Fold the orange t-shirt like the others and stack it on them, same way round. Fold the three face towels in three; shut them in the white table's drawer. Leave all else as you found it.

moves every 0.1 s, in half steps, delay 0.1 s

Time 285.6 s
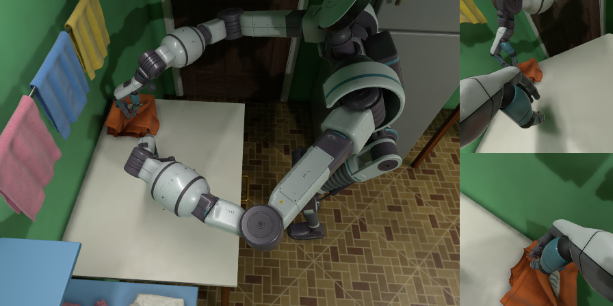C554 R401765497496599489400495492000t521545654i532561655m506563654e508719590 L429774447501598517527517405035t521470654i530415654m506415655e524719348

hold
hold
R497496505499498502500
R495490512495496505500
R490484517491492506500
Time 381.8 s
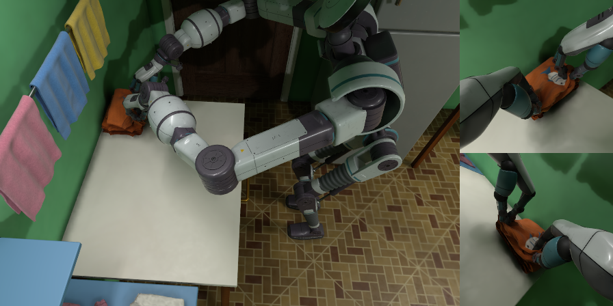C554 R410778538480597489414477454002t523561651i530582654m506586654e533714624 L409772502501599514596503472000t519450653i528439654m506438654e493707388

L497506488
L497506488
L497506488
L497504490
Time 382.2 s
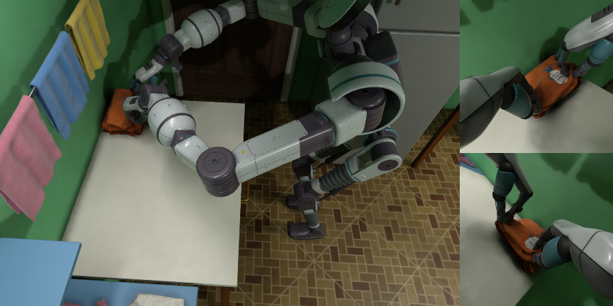C554 R410778538480597489414477454002t523561651i530582654m506586654e533714624 L408773500501599514596503472000t519450653i528439654m506438654e494707387

L498504492
hold
L499502498
hold
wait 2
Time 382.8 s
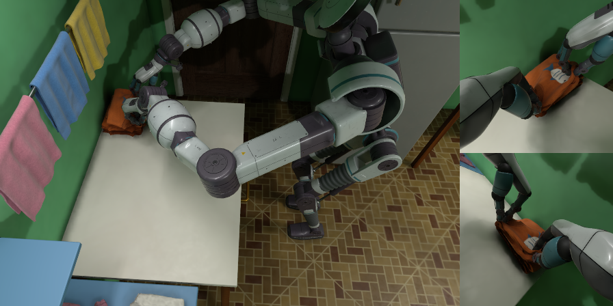C554 R410778538480597489414477454002t523561651i530582654m506586654e533714624 L408774499501599514596503472000t519450653i528439654m506438654e494708386

hold
L499500498
hold
L499498498
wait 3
Rt501514493i499487496 Lt505476490i501515494m501506497
Rt500494500i499495499m500499500 Lt504493496i501498500m500495499
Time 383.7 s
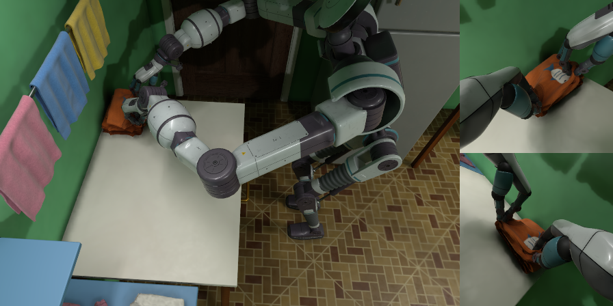C554 R410778538480597489414477454003t523561651i530582654m506586654e533714624 L408773499501599514596503472000t519450653i528439654m506437654e494708386

R501500502t500479502i500505500m500503500 Lt503511500i501483501m500488500
Rt500473503i500509501m500505501 Lt502518501i500482500m500481501
Rt499469502i500511501m500505501 Lt501519502i500479499m500485501
Rt499481501i500505501 Lt500511500i500487499m500490500
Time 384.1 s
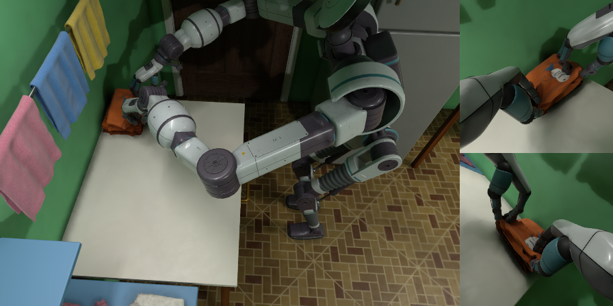C554 R410778538480597489414477454029t522539653i530588654m506589654e533714624 L408773499501599514596503472017t522462653i530425655m506422654e494708386

Rt499491500i500501500 Lt500503500i499494500m500496500
hold
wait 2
L502500499
R502500499
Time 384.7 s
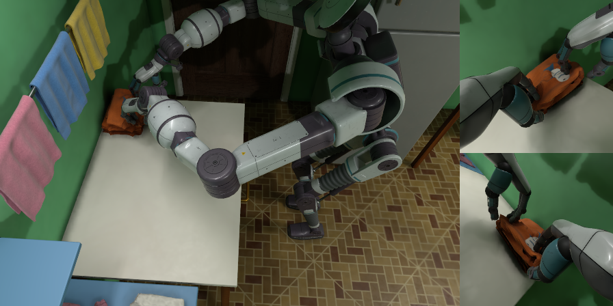C554 R410778538480597489414477454045t521525653i530591655m506591655e533714624 L408773499501599514596503472031t522468654i530416654m506416654e494708386

R502500501 L502500499
R502500501 L502500499
R502500501 L504500499
R502500501
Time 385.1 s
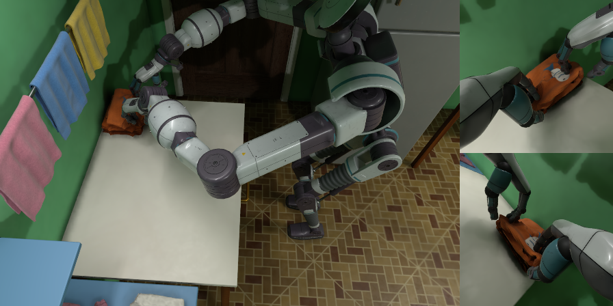C554 R410778538480597489414477454045t521525653i530591655m506591655e534714625 L409773498501599514596503472031t522468654i530416654m506416654e495708385

R502500501 L502498499
R502498501
R502500501 L502498501
R502500501
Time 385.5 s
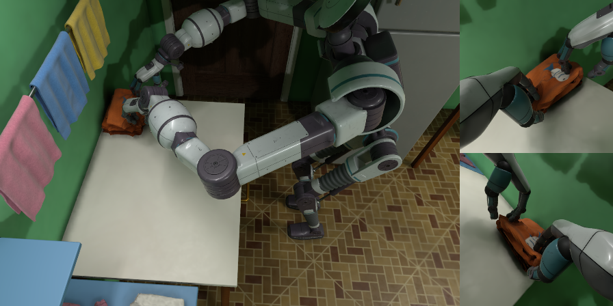C554 R411778539480597489414477454045t521525653i530591655m506591655e534714625 L409773498501599514596503472031t522468654i530416654m506416654e495708385

hold
hold
hold
R501492502 L502494499
R502484501 L502486499
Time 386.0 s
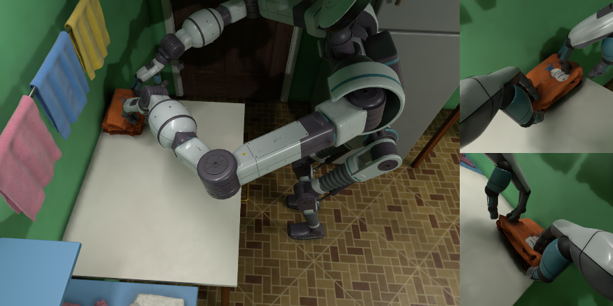C554 R411778539480597489414477454045t521525653i530591655m506591655e534713625 L409773498501599514596503472031t522468654i530416654m506416654e495708385

R505476503 L503476497
R509472502 L507470496
R510466506 L511466495e501476487
R512464507 L514468492
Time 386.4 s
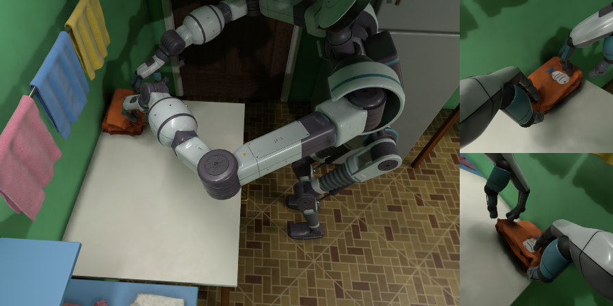C554 R413772539480597489414477454045t521525653i530591655m506591655e536711627 L411767498501599514596503472031t522468654i530416654m506416654e495704383

R515466510500504500500 L517472485502502499500
R517470508499506498500 L520476480
R515474510499510498500 L520478474504502501500
R515478510500512500500 L519482472504504501500
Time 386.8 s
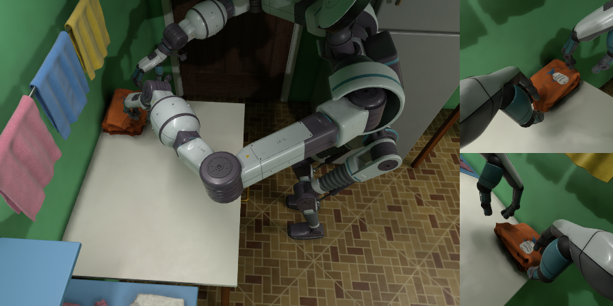C554 R416765542480597490412477458045t521525653i530591655m506591655e538709630 L415761494500599516596504471031t522468654i530416654m506416654e498702377

R515482510500512500500 L521486472504504499500
R517486510500512500500 L523488471504504499500
R515490510500512500500 L521492472504504499500
R513492509500512500500 L519496472504504499500
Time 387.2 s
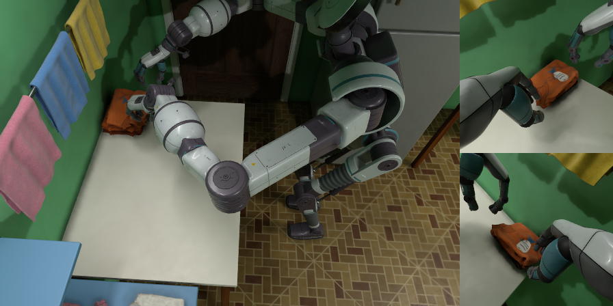C554 R419762544479597492409477466045t521525653i530591655m506591655e542708633 L419759488500598518595505468031t522468654i530416654m506416654e502702369

R510492508502510499500 L515498477504502499500
R508496506502508499500 L510500485504502499500e513494480
L506500492
hold
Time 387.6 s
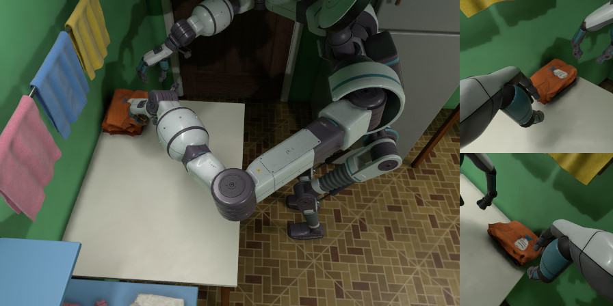C554 R421761545478597493407477471045t521525653i530591655m506591655e543708633 L422759484501598521594506467031t522468654i530416654m506416654e505702365

hold
L498500501
hold
hold
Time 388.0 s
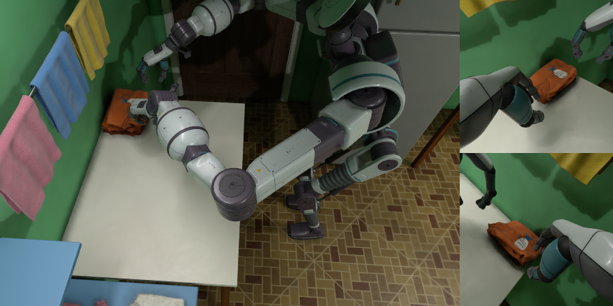C554 R421761545478597494407477471045t521525653i530591655m506591655e543708633 L422759484501598521594506467031t522468654i530416654m506416654e505701364

L492500508498498501500t500494499i500503500m500503500
L484500517497498503500t500493499i500504500m500505500
L472502526495498505500t500494500i500504500m500505500
L463504531494496508500t500497500i500504500m500505500
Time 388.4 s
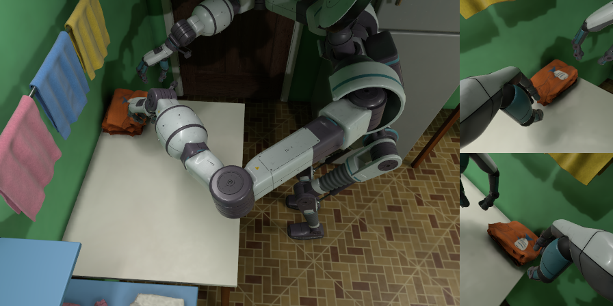C554 R421761545478597494407477471045t521525653i530591655m506591655e543708633 L419759487500598519594506468023t522462653i530419654m506420654e503701367

L458506536494496508500t500498500i500504500m500504500
L456508537492496508500i500502500m500501500
L454510537492496510500t500492498i500505499m500502499e471500555
L452512538492496510500t500501500i501500500m500501500e473498555
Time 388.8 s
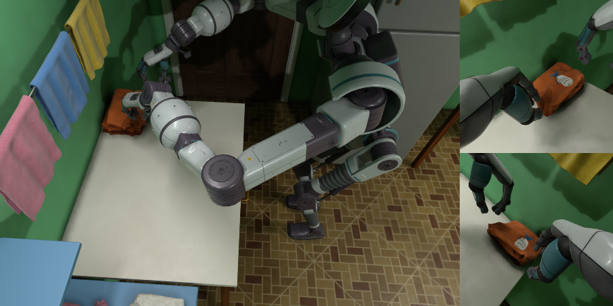C554 R421761545478597494407477471045t521525653i530591655m506591655e543708633 L409760495494599514595510470014t522458653i529424654m506424654e496702379

L452514536492496510500t500497499i500503499m500502499
L453518533492496510500t500503501i500499500m500500501
L456522528492498510500t500499500i500501500m500499500
L461524525492498508500t500496499i500502500m500501500
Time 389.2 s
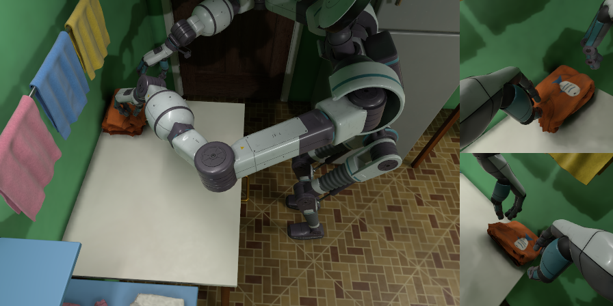C554 R421761545478597494407477471045t521525653i530591655m506591655e543708633 L400763501488599509595514472013t522458653i530425654m506425654e493703388

L468520519494498508500t500502501i500500501m500499500
L477516514
L488508507499500504500m500499500
Lt500501500
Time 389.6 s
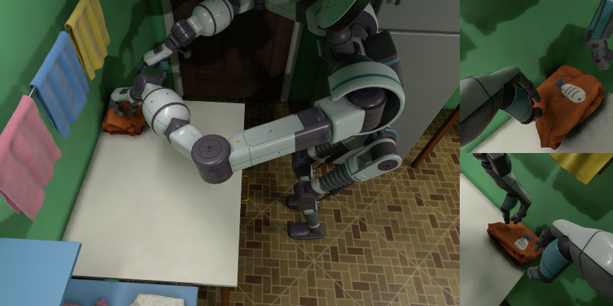C554 R421761545478597494407477471045t521525653i530591655m506591655e543708633 L394767505484599505595517472014t522459653i530425655m506424654e490705397

hold
hold
hold
L500506500
L500510500e499496502
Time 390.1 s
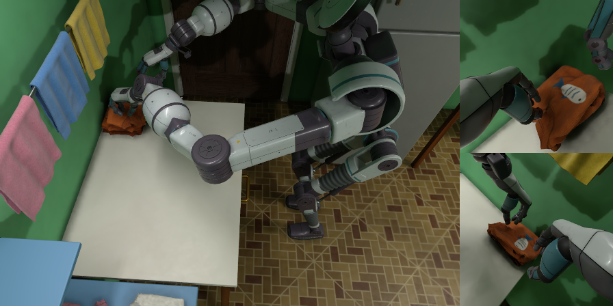C554 R421761545478597494407477471045t521525653i530591655m506591655e543708633 L393767505483598505594518472015t522459653i530425655m506424654e490706397

L500512500e499498502
L500510500
L502512499
L500510500
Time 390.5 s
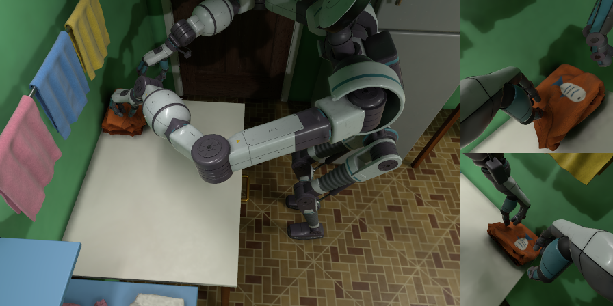C554 R421761545478597494407477471045t521525653i530591655m506591655e543708633 L394770505483598505594517472015t522459653i530425655m506424654e490706397

L500512500
L500512500
L500512500
L500512500
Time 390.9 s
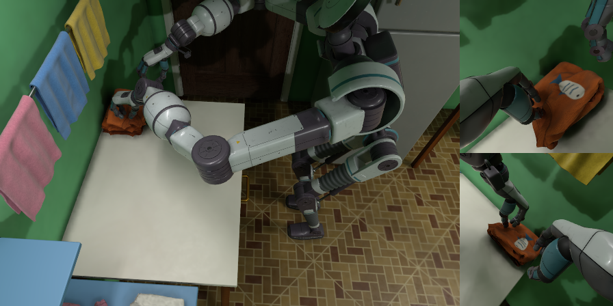C554 R421761545478597494407477471045t521525653i530591655m506591655e543708633 L394772504483598505594518472015t522459653i530425655m506424654e490708398

L500512500
L500510500
L500510500
L500512500
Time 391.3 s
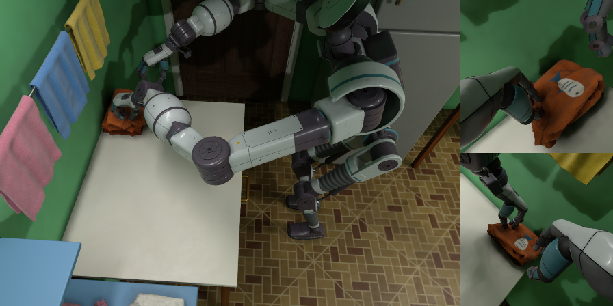C554 R421761545478597494407477471045t521525653i530591655m506591655e543708633 L393774504483598505594517472015t522459653i530425655m506424654e490709398

L500514500
L500514500
L502512499
L502510499
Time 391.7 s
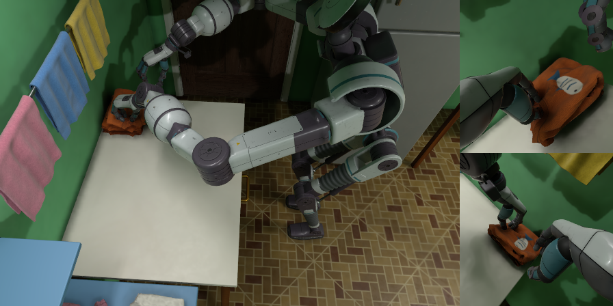C554 R421761545478597494407477471045t521525653i530591655m506591655e543708633 L393777504483598505594518472014t522459653i530425655m506424654e491711398

L500500500
Lt500502501
hold
hold
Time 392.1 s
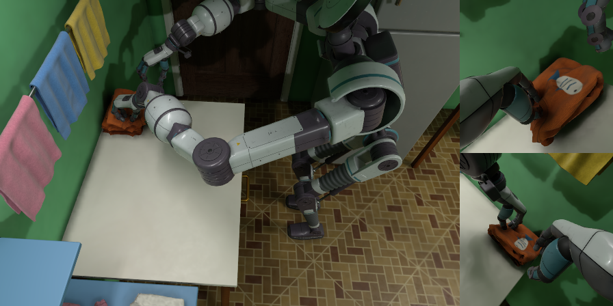C554 R421761545478597494407477471045t521525653i530591655m506591655e543708633 L394776504483598505594517472014t521459653i530425655m506424654e491711398

Lt500502500
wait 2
L498502501
L496502499
L493502498
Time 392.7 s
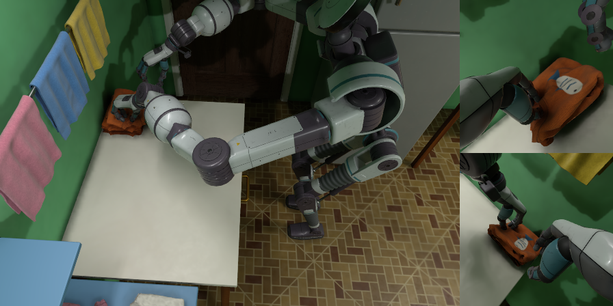C554 R421761545478597494407477471045t521525653i530591655m506591655e543708633 L394776505483598505594518472015t521460653i530425655m506424654e491711398

L491502496
L486502495
L484502496
L484500496
